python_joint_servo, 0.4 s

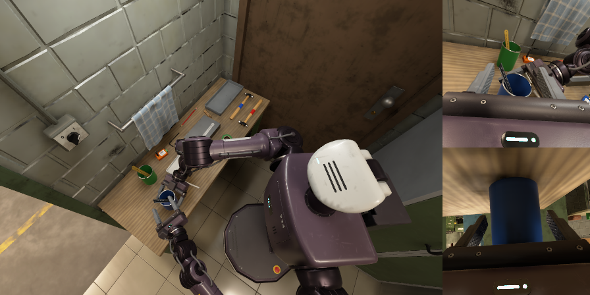R joints 102 -10 147 93 80 -28 -57, 541 -137 50, 45 70 -56, -84 54 0, 97. L joints 30 30 -51 104 -20 -9 59, 536 -94 159, 49 -85 -20, -80 -53 27, 70. Torso joints 705. Base. Camera 331 121 998, -5 -50 -87, -100 6 3
right.servo_j([1.773, -0.179, 2.562, 1.631, 1.391, -0.481, -0.991])
right.gripper.move(0.097)
left.servo_j([0.515, 0.531, -0.883, 1.821, -0.356, -0.166, 1.036])
left.gripper.move(0.070)
torso.move(0.705)
base.move(0.000, 0.000, 0.000)

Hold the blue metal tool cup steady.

right.servo_j([1.783, -0.172, 2.550, 1.651, 1.413, -0.471, -1.009])
right.gripper.move(0.102)
left.servo_j([0.490, 0.716, -0.757, 2.058, -0.451, -0.188, 1.205])
